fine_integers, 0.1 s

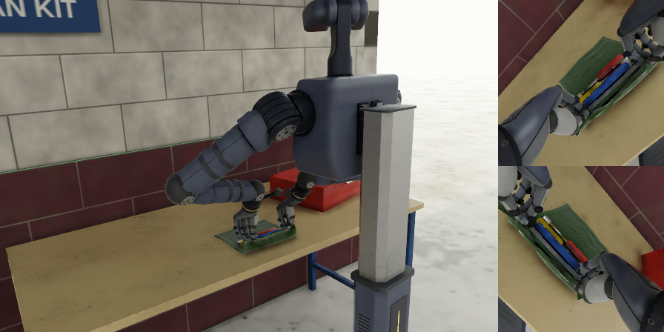R 375 -90 55, -12 -2 -99, 98 18 -12, 0, tips 18 44 122, 23 59 126, 4 57 125, -12 52 122, -27 53 109. L 383 89 66, -11 2 -99, -97 22 11, 0, tips 17 -50 120, 24 -55 126, 5 -53 124, -13 -49 121, -28 -52 109. Base. Camera -714 912 697, 77 -58 -25, -61 -79 -4
37499,-8981,5512,-19581,-23487,1464,0,1769,4439,12196,2275,5916,12589,434,5678,12497,-1249,5153,12159,-2731,5339,10881,38345,8910,6605,19172,-23911,-1295,0,1733,-5048,12022,2407,-5505,12551,455,-5308,12406,-1274,-4939,12130,-2769,-5169,10919,0,0,0

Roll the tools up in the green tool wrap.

37890,-8955,5664,-19537,-23456,1563,0,1916,6626,11093,1992,4103,11871,469,4826,12095,-1249,5146,12160,-2722,5335,10882,38818,8855,6744,19126,-23837,-1418,0,1848,-6857,11015,2023,-3954,11848,474,-4766,12111,-1274,-4993,12130,-2766,-5207,10919,1,0,0
